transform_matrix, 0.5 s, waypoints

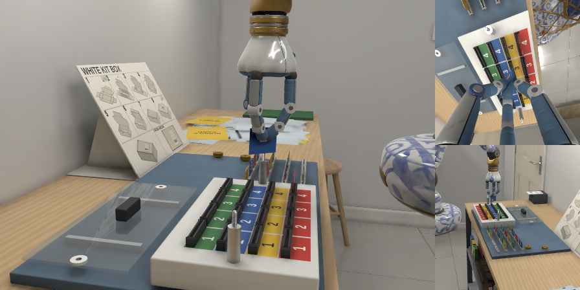R 433 148 176, 0 0 -100, -68 73 0, 0, tips 0 -8 146, 5 4 146, -6 4 146. Base. Camera 360 818 298, 21 -95 -21, -97 -22 2
matrix: -0.731 -0.682 0.001 0.433 -0.682 0.731 0.003 0.148 -0.003 0.002 -1.000 0.176; gripper: 0.000; thumb: 0.000 -0.008 0.146; index: 0.005 0.004 0.146; middle: -0.006 0.004 0.146
base: 0.000 0.000 0.000

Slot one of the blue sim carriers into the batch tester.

matrix: -0.088 -0.996 0.004 0.455 -0.996 0.088 0.014 0.266 -0.015 -0.003 -1.000 0.165; thumb: 0.000 0.002 0.141; index: -0.008 -0.004 0.137; middle: 0.006 -0.004 0.138
